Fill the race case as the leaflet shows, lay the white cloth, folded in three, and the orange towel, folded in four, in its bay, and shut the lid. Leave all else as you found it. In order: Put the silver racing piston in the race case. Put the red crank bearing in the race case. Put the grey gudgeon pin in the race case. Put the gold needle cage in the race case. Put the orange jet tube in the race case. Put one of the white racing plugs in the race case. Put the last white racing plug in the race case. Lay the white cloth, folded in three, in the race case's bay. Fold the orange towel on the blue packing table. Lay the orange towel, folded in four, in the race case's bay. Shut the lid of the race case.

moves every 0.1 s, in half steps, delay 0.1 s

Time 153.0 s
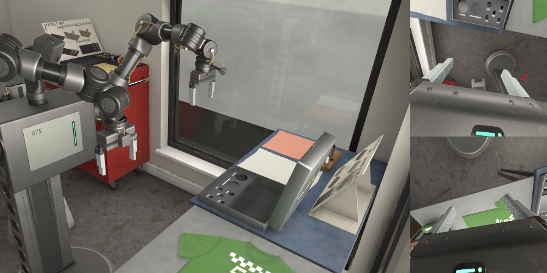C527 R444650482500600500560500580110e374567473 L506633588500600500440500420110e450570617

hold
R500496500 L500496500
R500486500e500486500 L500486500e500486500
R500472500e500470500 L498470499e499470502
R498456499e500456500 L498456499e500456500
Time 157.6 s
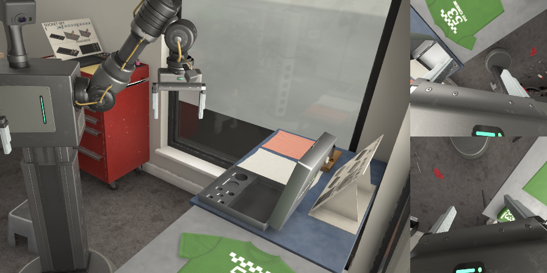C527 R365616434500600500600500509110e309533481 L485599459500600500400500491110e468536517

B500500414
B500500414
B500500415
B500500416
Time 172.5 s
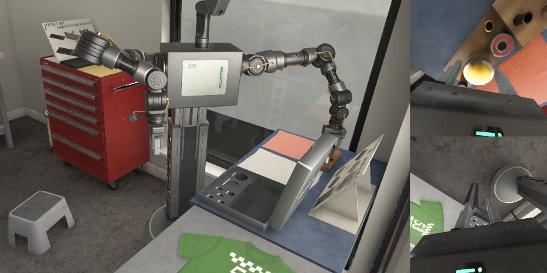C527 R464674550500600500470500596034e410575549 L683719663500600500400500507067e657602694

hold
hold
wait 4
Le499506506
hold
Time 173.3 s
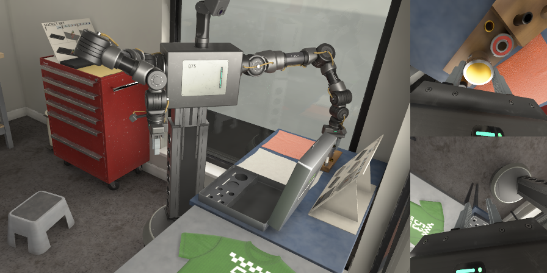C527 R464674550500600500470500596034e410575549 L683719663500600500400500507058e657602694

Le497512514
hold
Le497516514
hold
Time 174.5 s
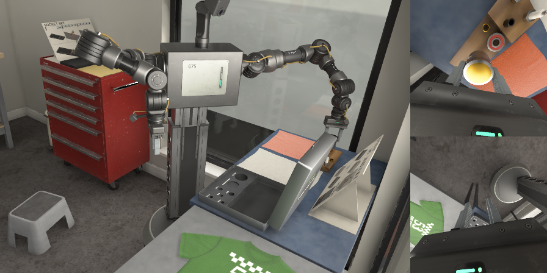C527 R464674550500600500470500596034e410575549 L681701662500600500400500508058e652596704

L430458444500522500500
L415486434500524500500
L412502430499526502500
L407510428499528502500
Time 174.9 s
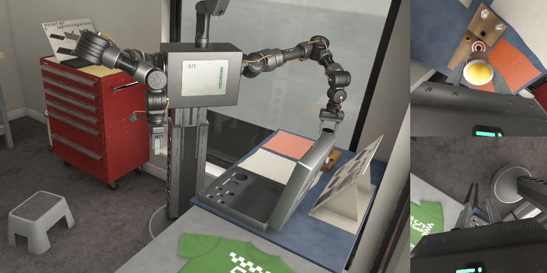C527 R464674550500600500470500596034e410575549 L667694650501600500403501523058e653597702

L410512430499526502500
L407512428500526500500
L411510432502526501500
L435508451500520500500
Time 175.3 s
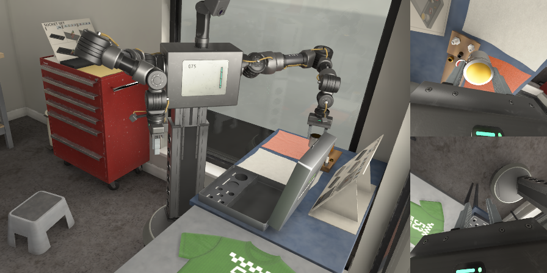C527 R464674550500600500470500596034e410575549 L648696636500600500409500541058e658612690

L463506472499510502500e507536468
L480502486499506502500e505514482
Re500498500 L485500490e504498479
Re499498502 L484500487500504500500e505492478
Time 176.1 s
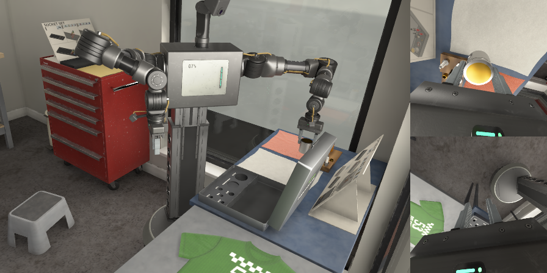C527 R464674550500600500470500596034e410575549 L637697628500600500414500551058e660616680

L483500489e503500481
L484500487500504500500e503502477
L469502477500510500500e505502460
L440506454500518500500e505498415
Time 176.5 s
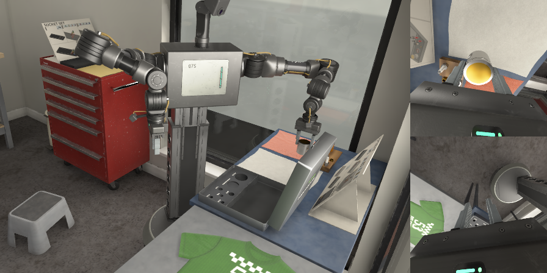C527 R464674550500600500470500596034e410575549 L634698625500600500416500554058e661617675

L416508435500524500500e501488375
L407510430500526500500e492478357
L403510435500528500500e479472352
L400510440500528500500e464464347
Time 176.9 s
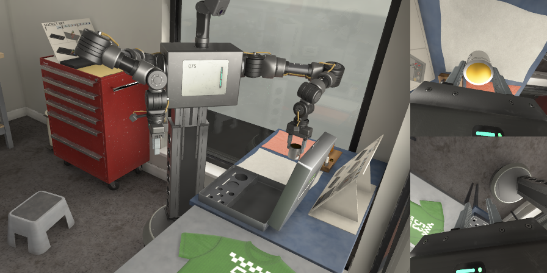C527 R464674550500600500470500596034e410575549 L617700613500600500426500567058e659613647

L400508445499528502500e446460347
L400508449499528502500e434470356
L395508451499528502500
L392512456502526501500
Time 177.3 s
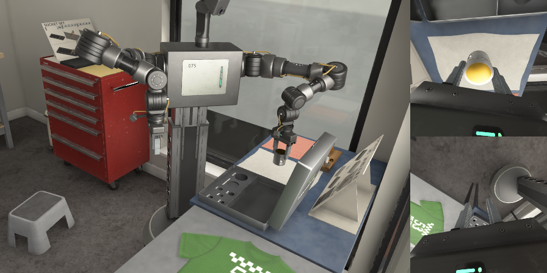C527 R464674550500600500470500596034e411575548 L597702602500600500441500580058e646607617

L391510458502526501500
L389510462500528500500
L391508467499528502500e398510405
L395508469499526502500e396508418
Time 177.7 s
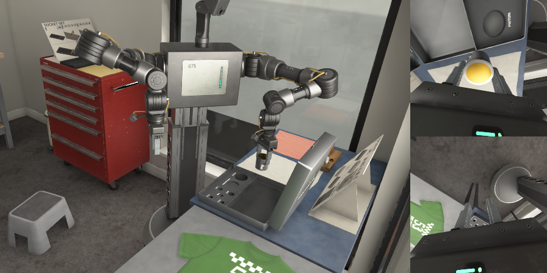C527 R464674550500600500470500596034e410575549 L575705593500600500457500590058e627610595

L407510471500522500500
L426514478500518500500
L454518485499512502500
L479526494
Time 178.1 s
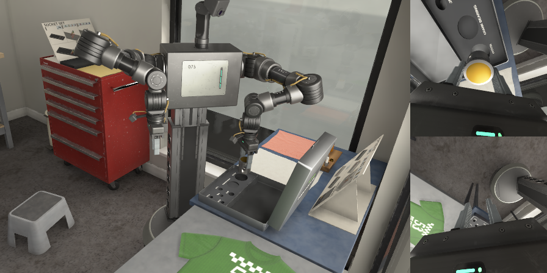C527 R464674550501600500470500596034e410575549 L558707588500600501471499596058e611613584

L495526497
L502518501
L500508500
L500504500
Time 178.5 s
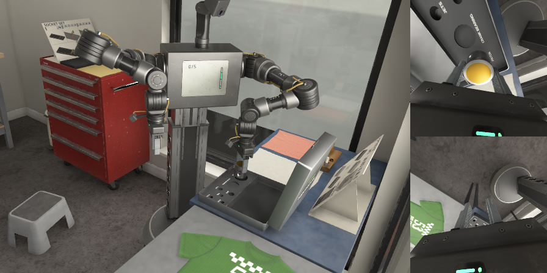C527 R464674550500600500470500596034e410575549 L556712588499600500472500596058e611617584

L500502500
hold
hold
hold
L503500504
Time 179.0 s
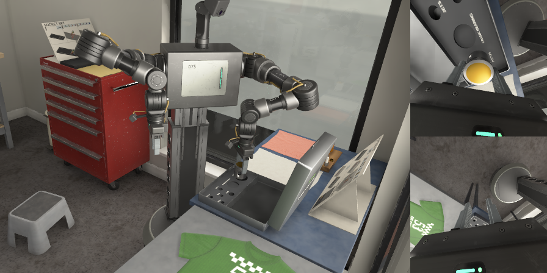C527 R464674550500600500470500596034e410575549 L556712588499600500472500596058e611618584

L506500505
L508502506
L508502506
L506504505
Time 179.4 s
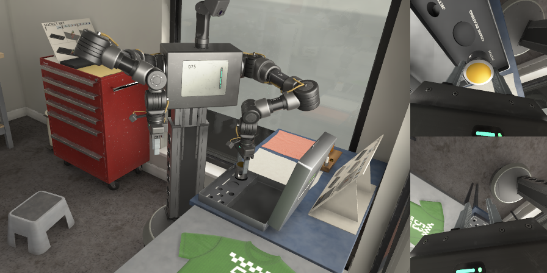C527 R464674550500600500470500596034e410575549 L558713589499600500472500596058e612618585

L504506502
L502508501
L500510500
L499510502
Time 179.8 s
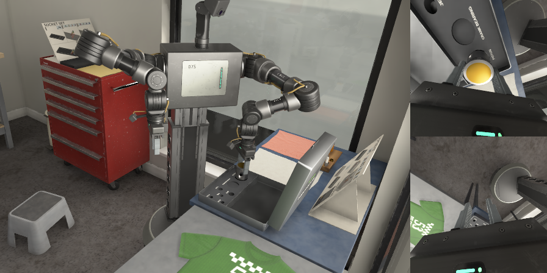C527 R464674550500600500470500596034e410575549 L558715589499600500472500596058e613620585

L499510502
L500510500
L500510500
L500510500
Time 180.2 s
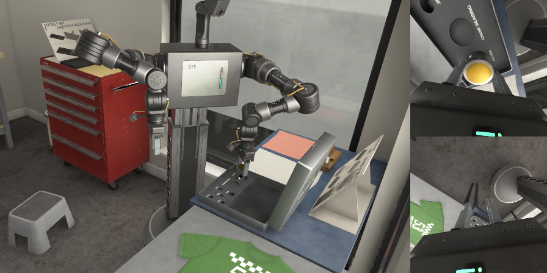C527 R464674550500600500470500596034e410575549 L558717589499600500472500596058e613622585

L502510501
L502510501
L500508500
L500508500
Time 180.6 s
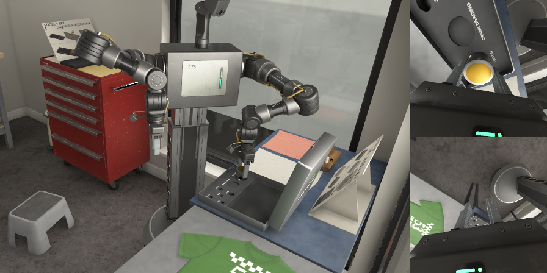C527 R464674550500600500470500596034e410575549 L558719589499600500472500596058e613624586

L500508500
L500506500
L500498500
hold
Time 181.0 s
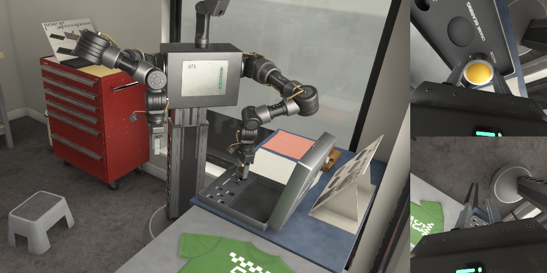C527 R464674550500600500470500596034e410575549 L558720589499600500472500596058e613624586

hold
hold
hold
hold
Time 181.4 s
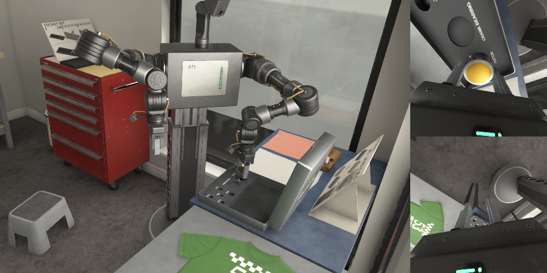C527 R464674550500600500470500596034e410575549 L558720589500600500472500596058e613624586

L500500500500500500511
hold
hold
hold
L501492503
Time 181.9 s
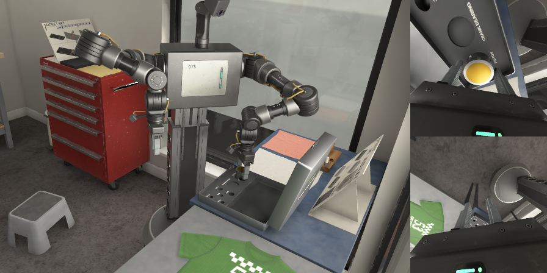C527 R464674550500600500470500596034e410575549 L558720589500600500472500596069e613624586

L501476503
L504458502
L512444504500496500500
L531446509500490500500
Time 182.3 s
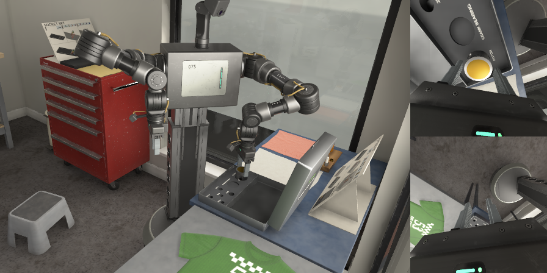C527 R464674550500600500470500596034e410575549 L559714589500600500472500596069e614618586

L560462519500482500500
L585482527501476498500
L603494532500470500500
L609498533500468500500e598490590
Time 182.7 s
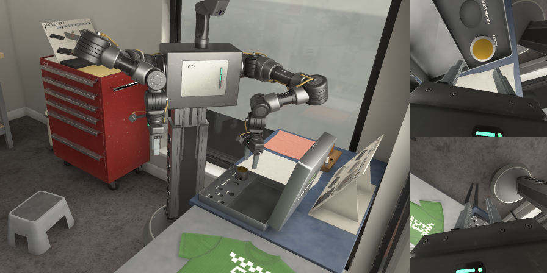C527 R464674550501600500470500596034e410575549 L572707593500600500459500591069e630613597

L609498537500468500500e594490602
L606498538501468498500e586492609
L604498542500466500500e581498622
L605498549500466500500e572496628
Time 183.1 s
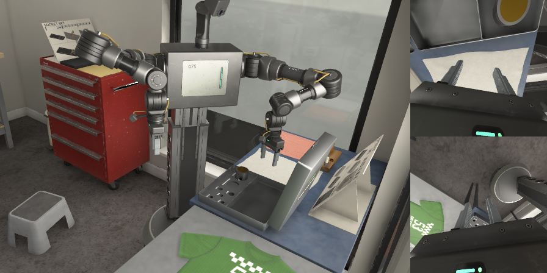C527 R464674550500600500470500596034e410575549 L594707600500600500439500579069e648612620

L602498552500466500500
L600500555500468500500
L598500559501468498500
L596498562501468498500
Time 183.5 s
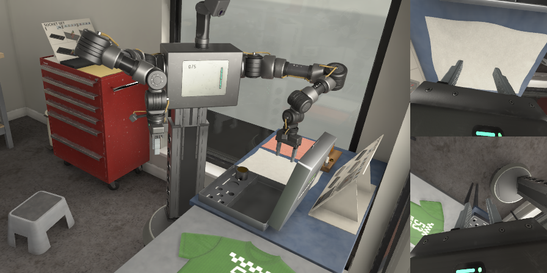C527 R464674550500600500470500596034e410575549 L615707611499600500422500563069e659612648

L595498564500466500500
L593498563500468500500
L594498566501466498500
L593498565501468498500
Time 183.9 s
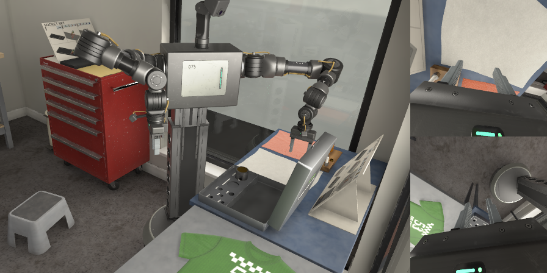C527 R464674550501600500470500596034e410575549 L634706624499600500410499543069e661614676

L593498565500468500500
L593500565500468500500
L593500565501466498500
L593502565501466498500
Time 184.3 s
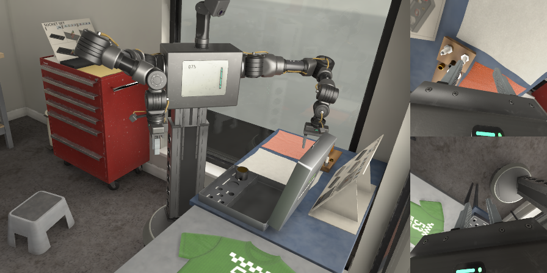C527 R464674550501600500470500596034e410575549 L653706638499600500402499521069e657617696

L588506561501470498500
L573518551501474498500
L551534533501482498500
L529542517499490497500
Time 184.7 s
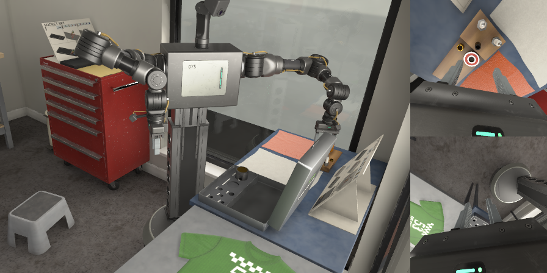C527 R464674550500600500470500596034e410575549 L669708649499600500400499501069e654618703

L514540507
L503528504
L499514502500500500500
hold
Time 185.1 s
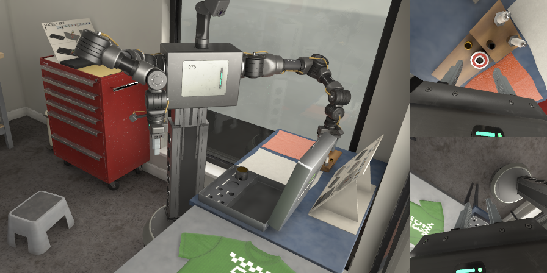C527 R464674550500600500470500596034e410575549 L672716651500600500400500498069e655618702

hold
L498512499
L498526499
L498536499
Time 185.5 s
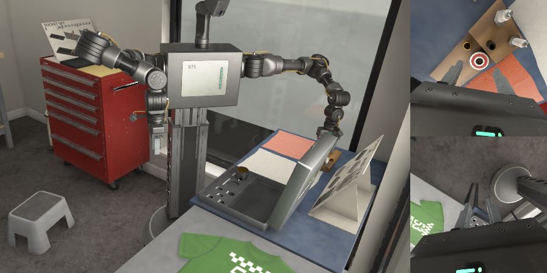C527 R464674550500600500470500596034e410575549 L672718651500600500400500498069e655618700

L498538499
L500534500
L500526500
L500518500
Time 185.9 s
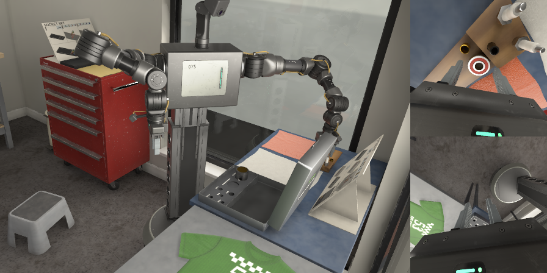C527 R464674550501600500470500596034e410575549 L672724651499600500400499498068e656618697

L500520500501500498473
hold
hold
hold
